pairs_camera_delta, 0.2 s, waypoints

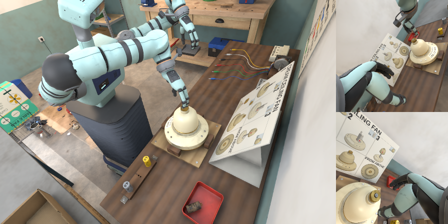R 43 -47 613, 13 68 72, 45 61 -65, 58, tips 12 4 105, 20 75 106, 5 75 105. L 93 -306 757, 13 68 72, -56 -55 62, 56, tips 13 -5 105, 18 -73 105, 3 -74 105. Base. Camera 646, -13 -68 -72

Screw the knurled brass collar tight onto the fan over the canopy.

R: position x=-36 y=-2 z=-19 rotation rx=-0.5 ry=-5.0 rz=-4.9 grip=+2 thumb thumb_x=+0 thumb_y=-1 thumb_z=+0 index index_x=+0 index_y=+1 index_z=+0 middle middle_x=+0 middle_y=+1 middle_z=+0 | L: position x=-1 y=+0 z=-1 rotation rx=+0.0 ry=+0.1 rz=-0.1 thumb thumb_x=+0 thumb_y=+0 thumb_z=+0 index index_x=+0 index_y=+0 index_z=+0 middle middle_x=+0 middle_y=+1 middle_z=+0 | base forward=+0 left=+0 turn_left=+0.0
